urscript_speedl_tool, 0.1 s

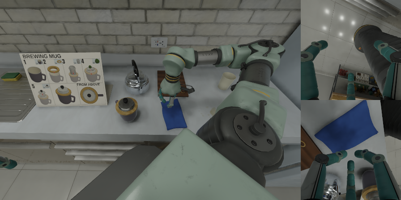R 91 469 400, -1 100 0, -80 0 -60, 21, tips 0 -19 146, 16 9 147, -15 9 146. L -383 322 23, 0 100 0, 64 0 77, 117, tips 0 67 147, 57 -33 147, -57 -33 147. Base. Head -44 48. Camera 575, 0 75 66, 100 0 0

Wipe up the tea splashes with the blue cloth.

speedl(in_tool([0.020, -0.033, 0.021, 0.00, 0.00, 0.00]), a=5) # right
rq_move(219) # right
set_thumb([0.000, 0.000, 0.000]) # right
set_index([0.000, 0.000, 0.000]) # right
set_middle([0.000, 0.000, 0.000]) # right
speedl(in_tool([-0.002, 0.003, -0.001, 0.00, 0.00, 0.00]), a=5) # left
rq_move(45) # left
set_thumb([0.000, 0.000, 0.000]) # left
set_index([0.000, 0.000, 0.000]) # left
set_middle([0.000, 0.000, 0.000]) # left
set_base([0.000, 0.000, 0.00])
set_head([0.00, 0.00])
